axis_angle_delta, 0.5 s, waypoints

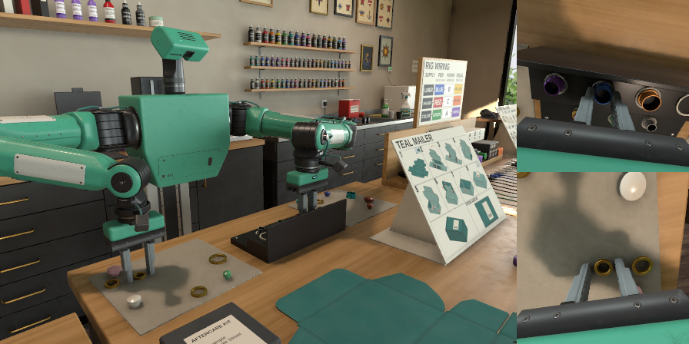R 503 -327 875, 0 0 -100, 2 -100 0, 36. L 586 97 921, 0 0 -100, 2 -100 0, 24. Base. Camera 1181 -541 1250, -76 61 -24, 63 78 -2

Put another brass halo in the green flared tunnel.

right position: 0.0 0.0 0.0; rotation: 0.66 0.74 -0.16 0.1; gripper: 1.8
left position: 0.0 -0.1 -0.2; rotation: 0.79 0.61 0.11 0.1; gripper: 3.9
base: 0.0 0.0 0.0
